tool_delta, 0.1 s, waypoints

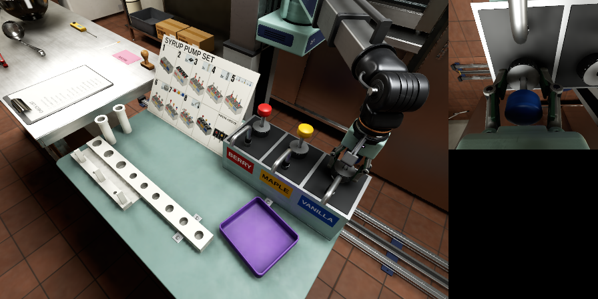R 311 473 361, 0 100 0, -76 0 64, 51. Base. Camera 634, 1 75 66, 100 -2 0

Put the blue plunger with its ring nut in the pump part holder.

R499500500500500464489 B500500500
